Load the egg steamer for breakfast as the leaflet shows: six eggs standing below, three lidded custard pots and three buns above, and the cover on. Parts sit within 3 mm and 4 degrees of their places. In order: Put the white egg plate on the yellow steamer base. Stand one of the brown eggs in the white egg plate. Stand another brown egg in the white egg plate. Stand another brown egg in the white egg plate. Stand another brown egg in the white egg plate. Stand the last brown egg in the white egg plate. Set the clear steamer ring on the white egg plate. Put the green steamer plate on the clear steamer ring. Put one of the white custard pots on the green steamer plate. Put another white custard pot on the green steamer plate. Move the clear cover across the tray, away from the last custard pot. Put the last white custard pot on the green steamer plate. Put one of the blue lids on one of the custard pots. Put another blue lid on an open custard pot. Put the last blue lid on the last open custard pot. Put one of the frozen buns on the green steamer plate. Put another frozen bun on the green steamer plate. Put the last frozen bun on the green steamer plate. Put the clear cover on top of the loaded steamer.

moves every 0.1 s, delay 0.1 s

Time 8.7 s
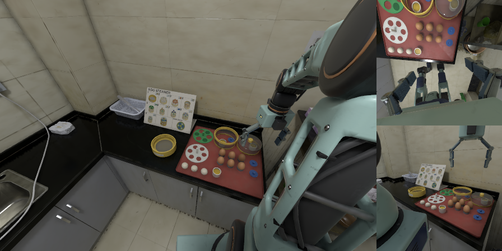C542 R578614347500600500600500503138e543506276

hold
B501501495
B504504482
B507509465
B510513450
B512514440
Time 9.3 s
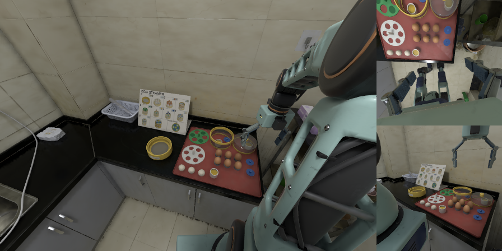C542 R578614347500600500600500503138e543506275

B514515436
B513515437
B512514444
B509511455
B506507471
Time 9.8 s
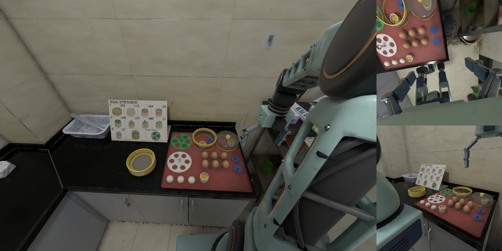C542 R578614347500600500600500503138e543506275

B502502487
hold
hold
hold
hold
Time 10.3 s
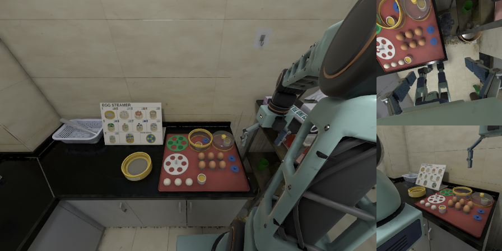C542 R578614347500600500600500503138e543506276

hold
R495503501500500500460
R488507503500499500460
R477513507500497500460
R468518510500497500460
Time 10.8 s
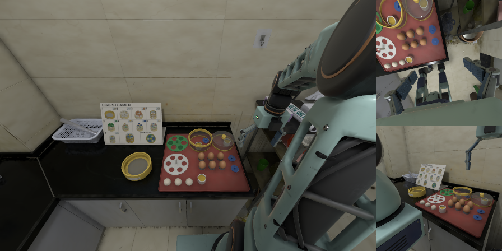C541 R573617349500600500600500505120e542506277

R460522511500497500460
R456525512500496500460
R455525512500495500460
R455525512500495500460
R455526512501496501469
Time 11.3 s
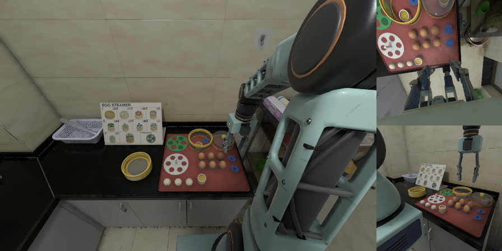C542 R552629355501600500599499512056e540508283

R455526512501496501500
R456525512500496500500
R455525513500496500500
R455525513501496501500
R456525512501496501500
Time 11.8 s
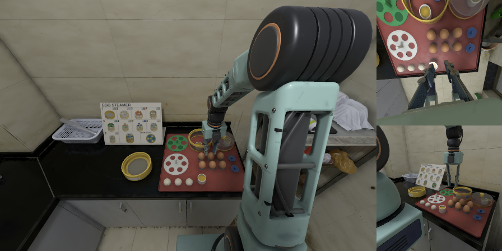C542 R524644362501600500598500520032e534514298

R456525512501496501500
R455526512500495500500
R456525512500496500500
R455526512501496501500
R458525512501496501500
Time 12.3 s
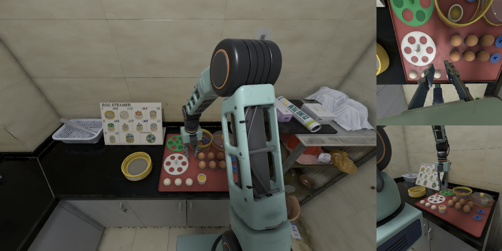C542 R500659368500600499596500528032e522525312

R459524511501496501500
R466520510501496500500
R474516508501496500500
R482510505
R490506503500499501500
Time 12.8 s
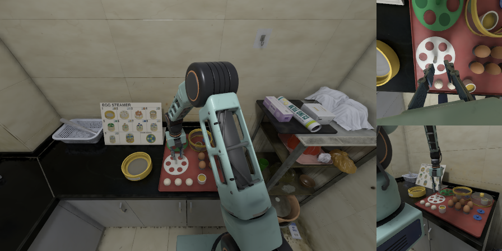C542 R484668373501600500594499534032e513534320

R496502501500499501500
R498501501
hold
hold
hold
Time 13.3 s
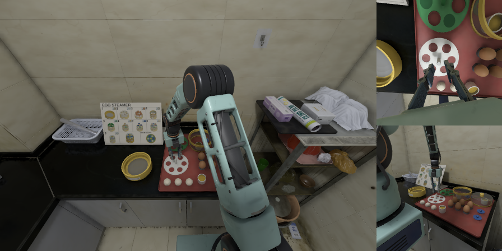C542 R482669374500600500594500535032e512536321

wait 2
R500506500
R499513501
R499520501
R500523500
R500519500
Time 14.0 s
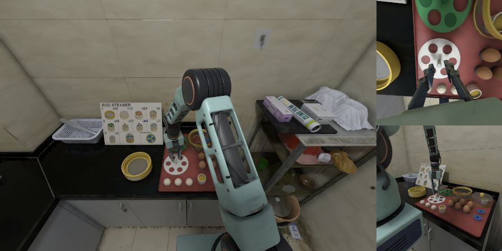C542 R482676374500600500594500535032e510540324

R500512500
R500505500
hold
R500500500
hold
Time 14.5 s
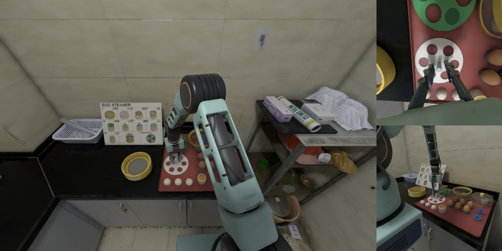C542 R481680374500600500594500535032e509542326

hold
R500500500500500500468
hold
hold
hold
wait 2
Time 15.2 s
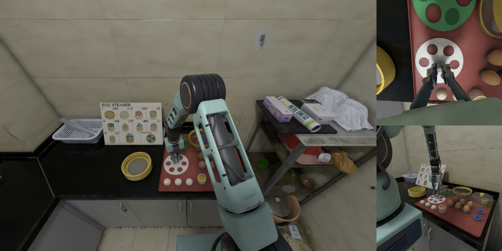C542 R481680374500600500594500535013e509542326

R500496500
R500491500
R497481499
R492471499
R480467497
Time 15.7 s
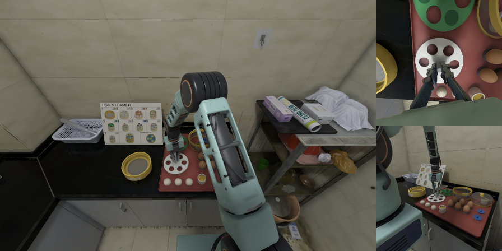C542 R481674374500600500594500535013e510538322

R465471495
R453479494
R447486493
R446492493
R446496493
